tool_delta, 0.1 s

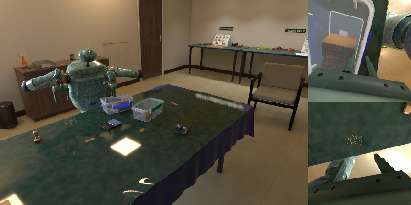R -736 607 1573, -1 100 -1, -70 -1 -72, 84. L -389 681 1873, 0 100 -1, -55 1 83, 26. Base. Camera 800, -1 38 93, 100 1 0

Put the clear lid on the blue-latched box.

R500500500 L500492478 B500500500
